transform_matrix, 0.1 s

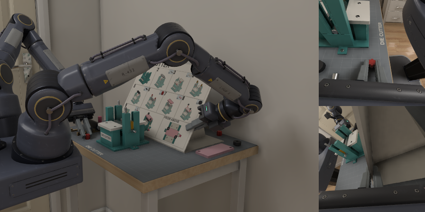R 516 -279 76, -23 82 -53, 86 -8 -50, 5. L 325 56 17, -13 -73 -67, -98 18 0, 15. Base. Camera -351 -1029 422, 67 70 -23, 72 -69 1
right matrix: 0.448 0.864 -0.229 0.516 0.571 -0.080 0.817 -0.279 0.688 -0.496 -0.530 0.076; gripper: 0.005
left matrix: -0.123 -0.983 -0.134 0.325 -0.658 0.182 -0.731 0.056 0.743 -0.002 -0.669 0.017; gripper: 0.015
base: 0.000 0.000 0.000

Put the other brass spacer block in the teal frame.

right matrix: 0.450 0.863 -0.231 0.515 0.573 -0.081 0.815 -0.279 0.685 -0.500 -0.531 0.075; gripper: 0.002
left gripper: 0.000
